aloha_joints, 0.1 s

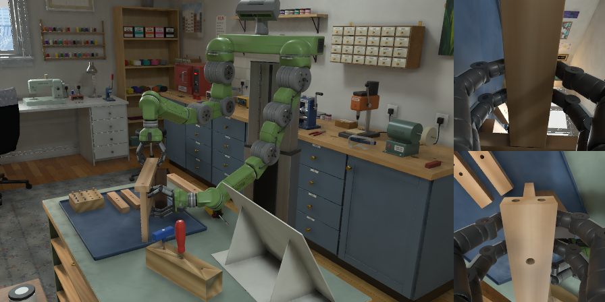R joints 2 -8 80 42 125 144 -8, 533 -207 217, 5 4 -100, -63 78 0, 42, tips 18 -29 144, 18 29 144, -18 30 145, -18 -29 145. L joints -16 27 -15 55 -74 45 -136, 645 -108 103, 65 -76 -3, 2 -2 100, 42, tips 18 30 144, 18 -29 144, -18 -29 144, -18 30 145. Torso joints 798. Base. Camera 1688 1002 747, -78 -56 -28, -58 81 2
[-0.280, 0.480, -0.262, 0.968, -1.290, 0.777, -2.379, 0.33, 0.018, 0.030, 0.144, 0.018, -0.029, 0.144, -0.018, -0.029, 0.144, -0.018, 0.030, 0.145, 0.043, -0.134, 1.389, 0.726, 2.186, 2.517, -0.132, 0.33, 0.018, -0.029, 0.144, 0.018, 0.029, 0.144, -0.018, 0.030, 0.145, -0.018, -0.029, 0.145, 0.798, 0.000, 0.000, 0.000]

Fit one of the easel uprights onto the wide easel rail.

[-0.281, 0.484, -0.262, 0.963, -1.294, 0.775, -2.374, 0.22, 0.018, -0.018, 0.118, 0.020, 0.031, 0.100, -0.016, 0.031, 0.098, -0.016, -0.031, 0.100, 0.048, -0.129, 1.322, 0.757, 2.232, 2.466, -0.096, 0.22, 0.018, 0.018, 0.117, 0.018, -0.032, 0.099, -0.018, -0.033, 0.099, -0.018, 0.032, 0.099, 0.796, 0.000, 0.000, 0.000]
